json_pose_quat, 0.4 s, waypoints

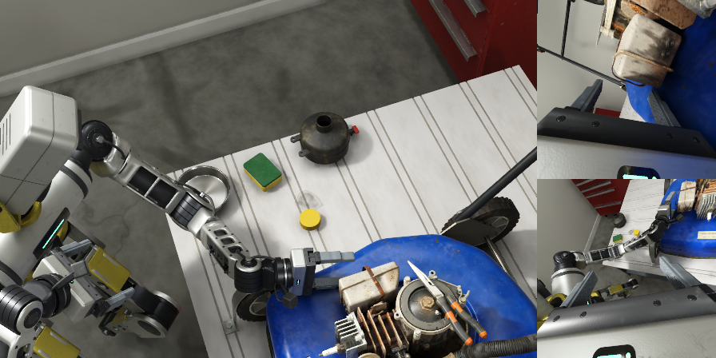R 327 -69 550, 11 76 -64, 92 -32 -23, 110. L 658 244 262, 83 54 -14, -5 -19 -98, 80. Camera 966 -480 1823, -30 46 -83, 89 45 -7
{"right": {"position": [0.327, -0.069, 0.550], "rotation": [0.324, -0.764, -0.485, -0.276], "gripper": 0.110}, "left": {"position": [0.658, 0.244, 0.262], "rotation": [0.554, -0.685, 0.318, -0.351], "gripper": 0.080}}

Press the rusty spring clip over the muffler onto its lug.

{"left": {"position": [0.659, 0.259, 0.255], "rotation": [0.368, -0.749, 0.312, -0.454], "gripper": 0.025}}
